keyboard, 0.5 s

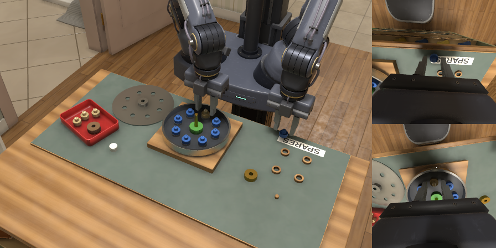R 50 749 856, 0 100 0, 86 0 -51, 35. L 267 778 804, 0 100 0, 86 0 -51, 35. Base. Camera 822, -1 69 73, 100 1 0

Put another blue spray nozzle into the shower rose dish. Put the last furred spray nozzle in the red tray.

R> f12 q1 x35 L> f12 q1 x35
